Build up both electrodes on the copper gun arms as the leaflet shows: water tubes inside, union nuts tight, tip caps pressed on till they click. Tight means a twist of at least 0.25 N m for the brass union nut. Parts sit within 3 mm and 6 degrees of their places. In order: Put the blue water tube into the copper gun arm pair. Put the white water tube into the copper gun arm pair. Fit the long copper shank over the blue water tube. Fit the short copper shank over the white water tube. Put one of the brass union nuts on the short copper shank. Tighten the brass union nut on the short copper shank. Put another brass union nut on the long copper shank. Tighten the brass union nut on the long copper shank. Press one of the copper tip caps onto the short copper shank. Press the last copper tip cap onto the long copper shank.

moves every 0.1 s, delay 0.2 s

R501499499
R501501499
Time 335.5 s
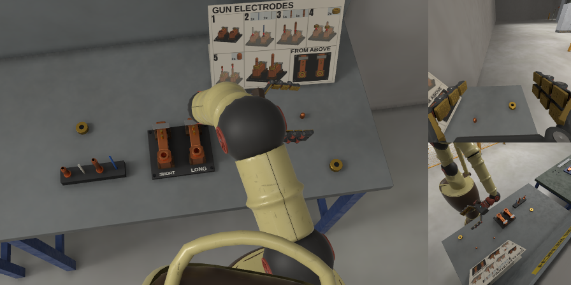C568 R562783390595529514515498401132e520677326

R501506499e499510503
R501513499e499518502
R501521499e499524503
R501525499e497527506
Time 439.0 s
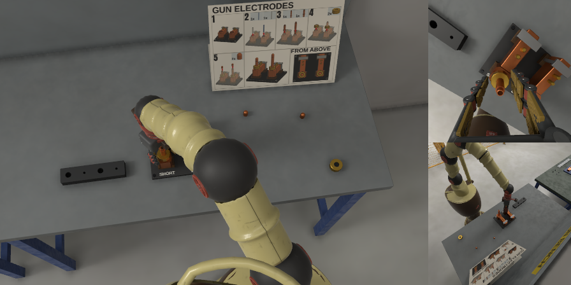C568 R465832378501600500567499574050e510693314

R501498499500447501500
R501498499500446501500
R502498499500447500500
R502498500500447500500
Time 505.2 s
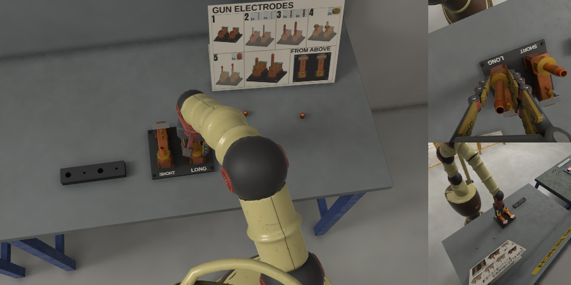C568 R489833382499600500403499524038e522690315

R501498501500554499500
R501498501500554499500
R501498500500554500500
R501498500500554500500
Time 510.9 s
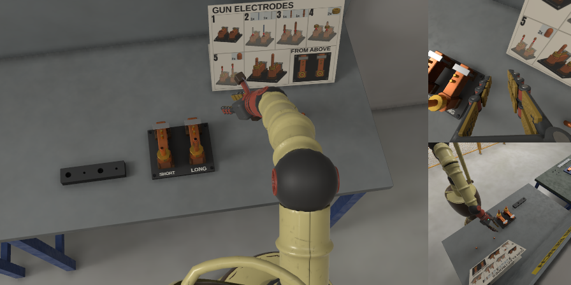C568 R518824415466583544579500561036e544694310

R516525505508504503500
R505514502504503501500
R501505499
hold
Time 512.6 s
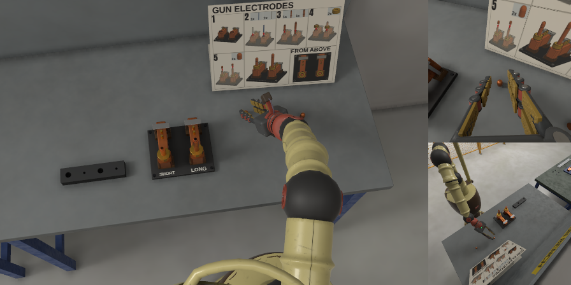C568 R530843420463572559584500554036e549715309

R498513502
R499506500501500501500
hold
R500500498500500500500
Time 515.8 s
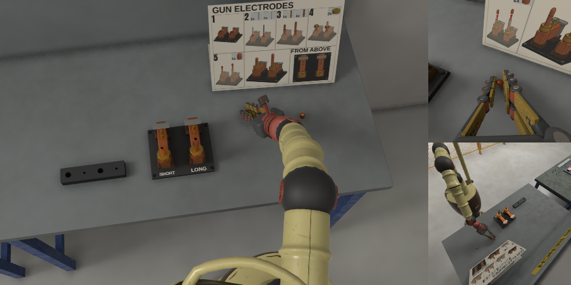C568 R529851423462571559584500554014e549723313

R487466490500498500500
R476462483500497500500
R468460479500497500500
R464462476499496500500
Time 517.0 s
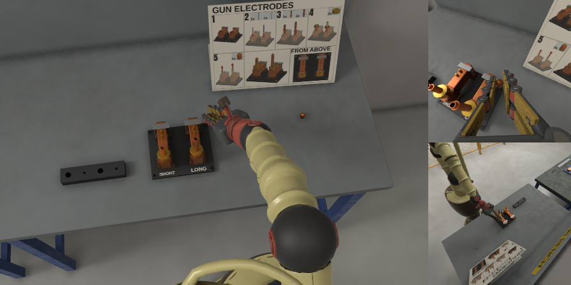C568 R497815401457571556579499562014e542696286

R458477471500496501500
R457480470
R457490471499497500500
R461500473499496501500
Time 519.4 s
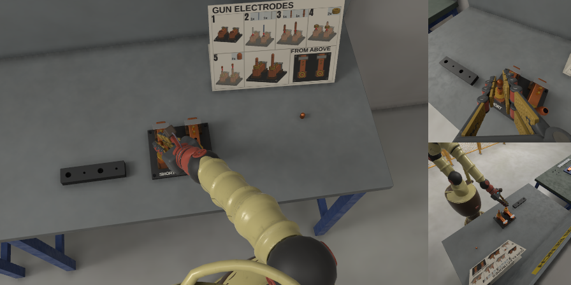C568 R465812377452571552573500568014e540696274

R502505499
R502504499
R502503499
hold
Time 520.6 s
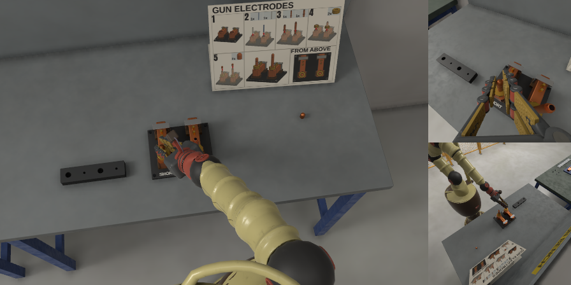C568 R466817377452571552573500568014e541701273

R501511499
R501513500
R501499500499500500500
hold
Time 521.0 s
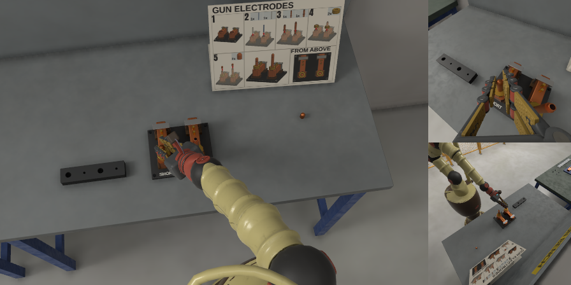C568 R466818377451570553573500568014e541703273

hold
R501499500500500500500
hold
hold
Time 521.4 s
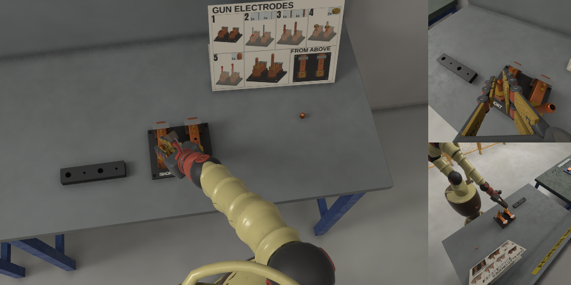C568 R466818377452570552573500568014e541702273

R502497500
R502496500
R502496500500500500500
hold
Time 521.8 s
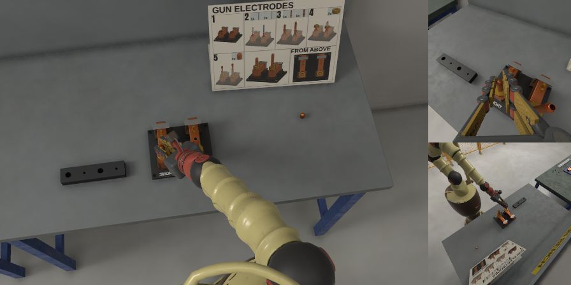C568 R466818377452570552573500568014e541702273

hold
R502498499
hold
hold
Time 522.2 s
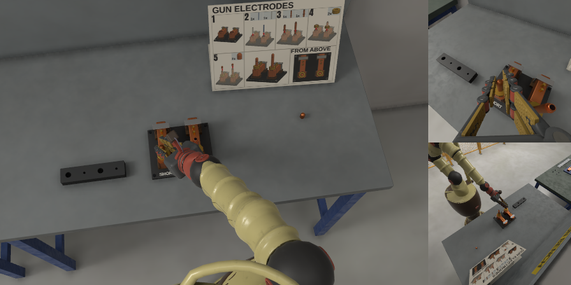C568 R466818377452571552573500568014e541701273

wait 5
R501498499500500500519
hold
hold
hold
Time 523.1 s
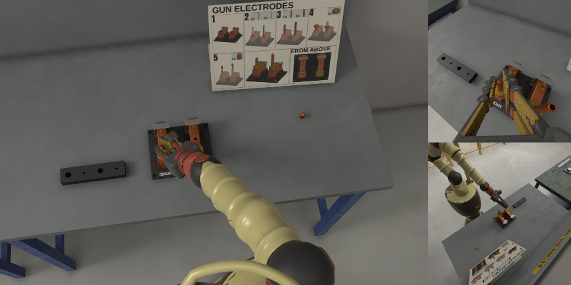C568 R466818377452571552573500568014e541701273

hold
R502499500
hold
hold
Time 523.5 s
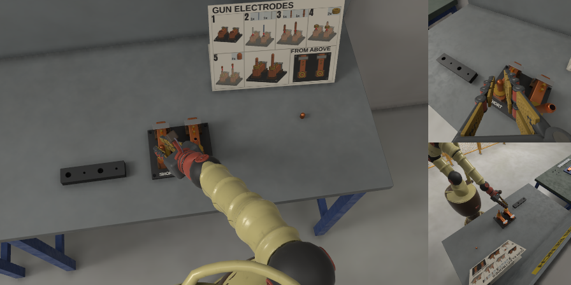C568 R466818377452571552573500568024e541701273

hold
hold
R504487496
R507475494
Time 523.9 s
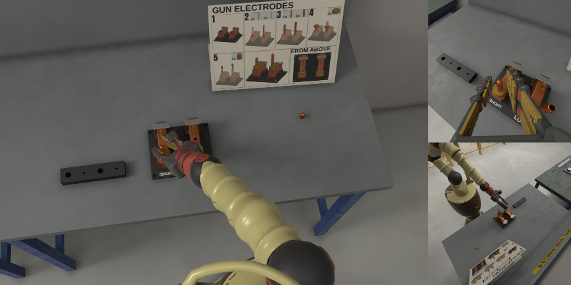C568 R466818377452571552573500568034e541701273

R510465494500501500503
R515464495
R528467502500503500500
R543476510499505500500
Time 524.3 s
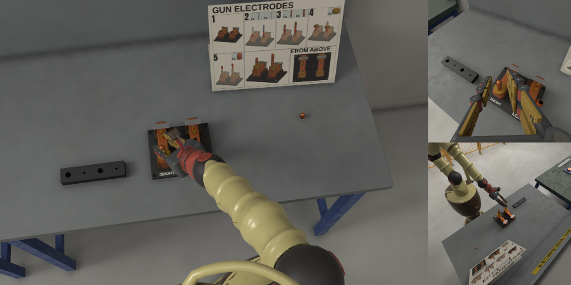C568 R469808375452570552574500568034e543694270

R553487515499506500500
R556497518500506500500
R557504519500507500500
R556507519500507499500
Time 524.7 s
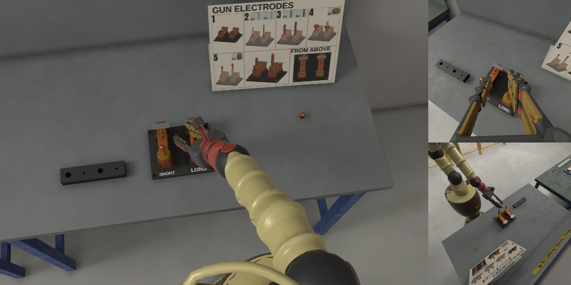C568 R483800378455571555577500564037e545684266

R555510519500507499500
R555512519500507499500
R555514519500507499500
R555515518500507499500
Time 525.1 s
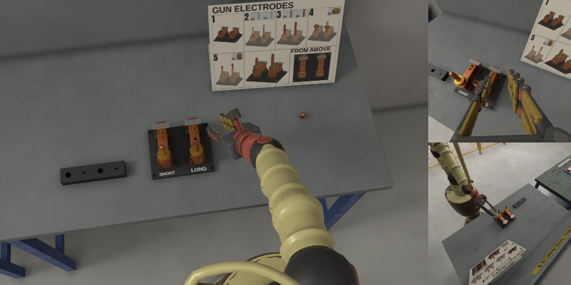C568 R506803387460571558582500557037e545686268

R554516519501507500500
R554517519501507500500
R553519519500507499500
R552519519500507499500
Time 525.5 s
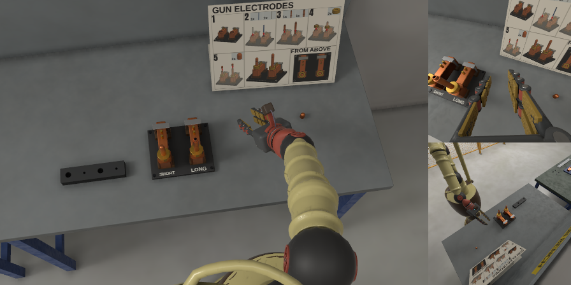C568 R530810396465571562587501548037e546690276

R551520519500507499500
R551521519500507499500
R550522519501507499500
R550523519501507499500
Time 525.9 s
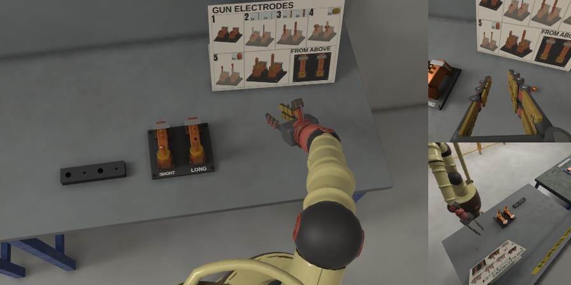C568 R551819405471571564591501541037e551695288

R547526519500507499500
R543527519500507499500
R530526515501506499500
R517521510501504499500
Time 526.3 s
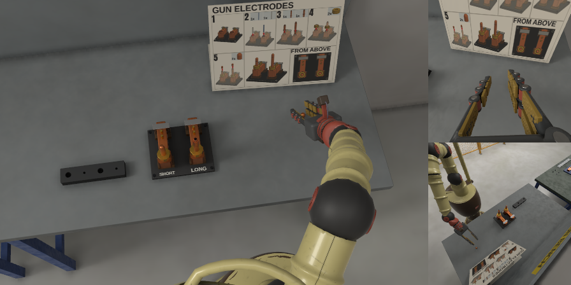C568 R571830414476571566594501533037e559703301

R506512504
hold
hold
hold
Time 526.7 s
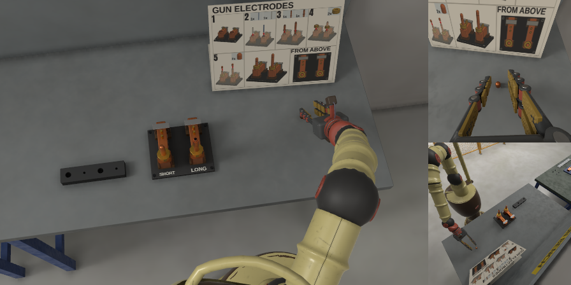C568 R578838418479571567596501529037e564710308

hold
hold
R499498499
R498498499
hold
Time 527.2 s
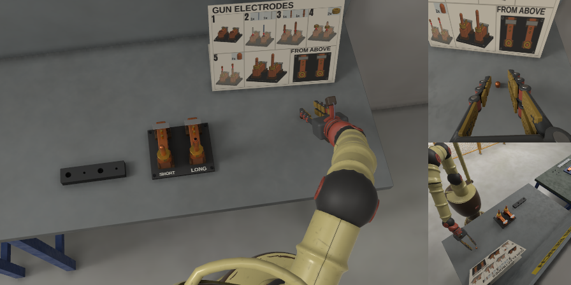C568 R578838418480571567596500529037e564710308

hold
hold
R497508500
R495518502
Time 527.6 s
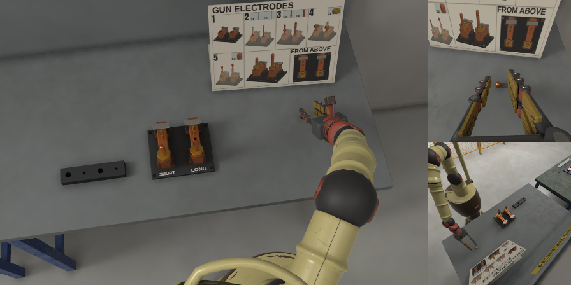C568 R578838418480571568596500529037e564710308

R494524503
R496523505
R497518504
R499512502
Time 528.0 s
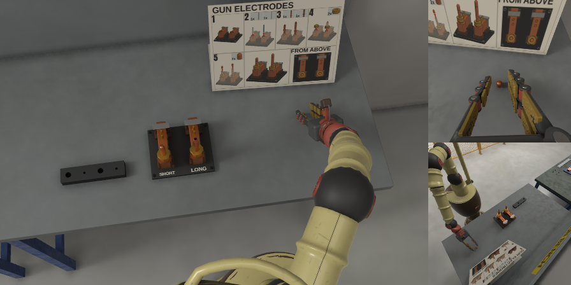C568 R576846420480571567596500529037e564715311

R499505500
hold
hold
hold
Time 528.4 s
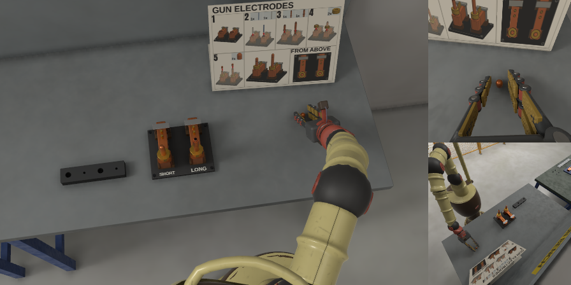C568 R576851421480571568596500529037e565720314

hold
R500500499
hold
hold
R499499498500500500471
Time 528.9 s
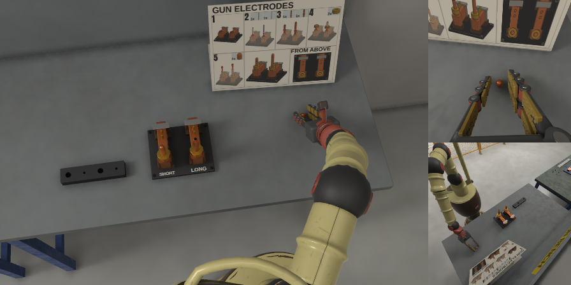C568 R576851421480571568596500529037e565720314

R499498498
R500497499
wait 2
R499498498
hold
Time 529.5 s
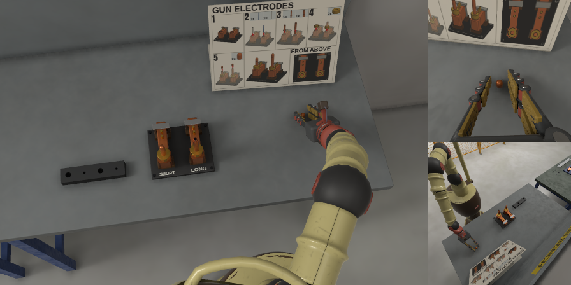C568 R576851422480571568596500529034e565720314

hold
hold
hold
R499487498e497496495
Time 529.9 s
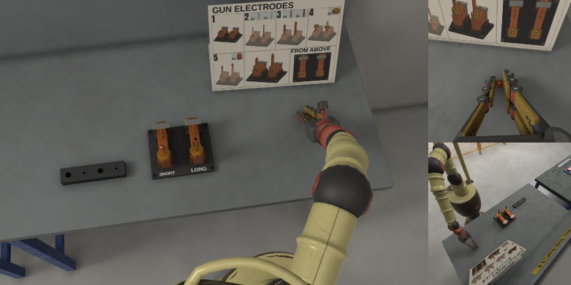C568 R576851421480571567596500529015e565720314

R495476497
R483465492500498500500
R470462487500496500500
R462462483500495500500
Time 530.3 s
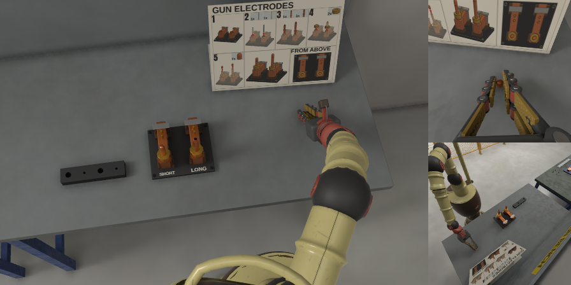C568 R575846421480571568596500528014e563718311

R458465481500495500500
R456467481500495501500
R455468481499495501500
R455470480499494501500
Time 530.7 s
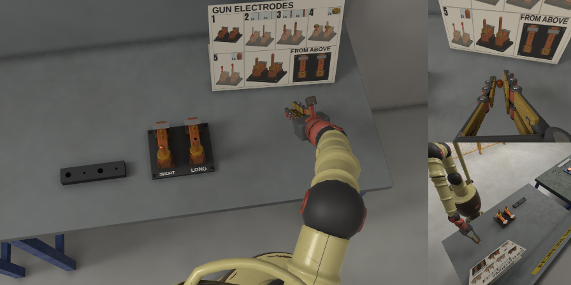C568 R561832414477571567594499533014e556706300

R454470480500494501500
R454471479500495501500
R454471479499495501500
R453472480499495500500
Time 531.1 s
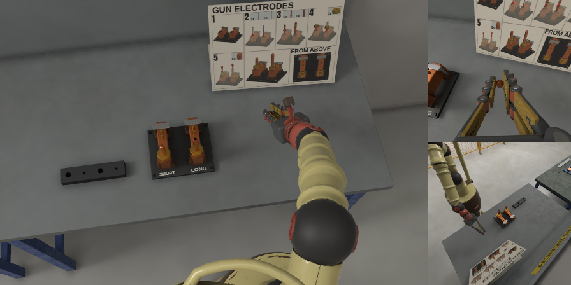C568 R542819406472571565592499540014e549697288

R453473480500494500500
R452474479500494501500
R452475479500495501500
R452476479499495501500
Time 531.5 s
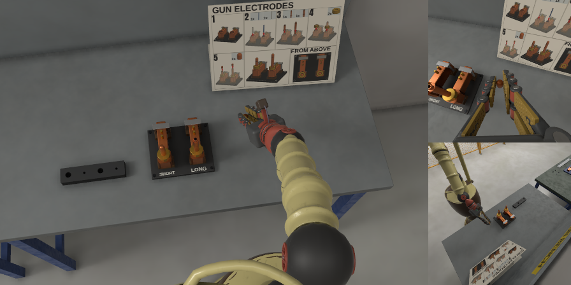C568 R526809399470571563590499544014e545689277

R452478479499494501500
R451482479500494501500
R454487480500495501500
R468500485
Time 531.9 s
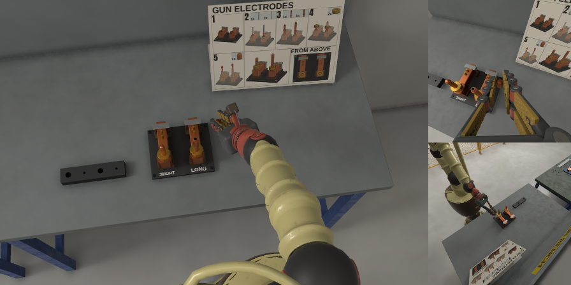C568 R503799389465571561586499551014e545683269

R484512491499498501500
R495511497
hold
hold
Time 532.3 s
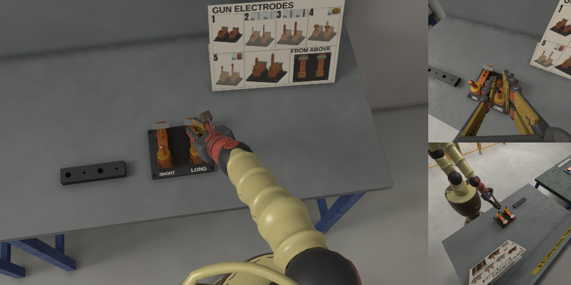C568 R489799382462571559584499555014e545683267

hold
hold
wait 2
R502499499
hold
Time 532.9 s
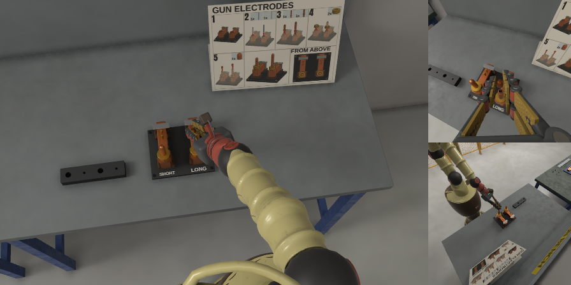C568 R489800382461571559583500555014e545684267

hold
hold
R503507497
R504514495
R504514495501500500500
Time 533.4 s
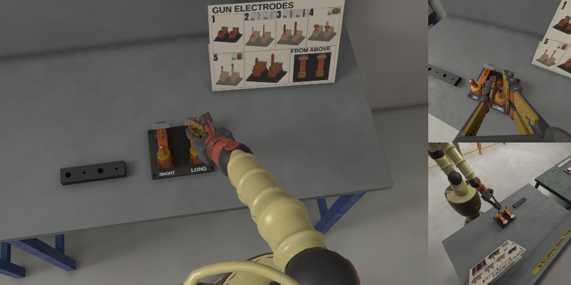C568 R489800382461571559583500555014e545684267

R503510497
R502508498
R501507499
R501504499
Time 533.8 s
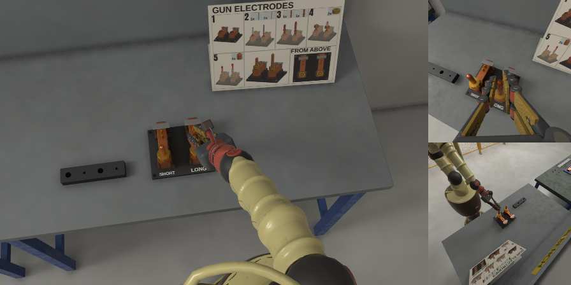C568 R490806381461571559583500555014e545690266

hold
hold
hold
R502499500
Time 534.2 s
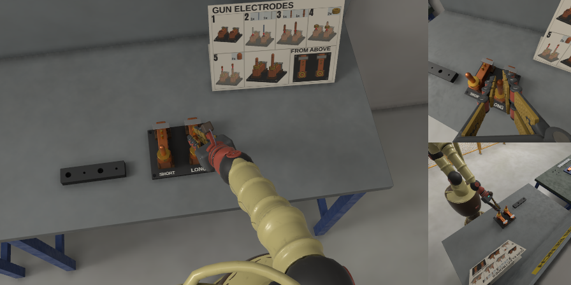C568 R490808381461571559583500555014e545692266

R502502500
R501504499
R501507499
R501509500
R501511500
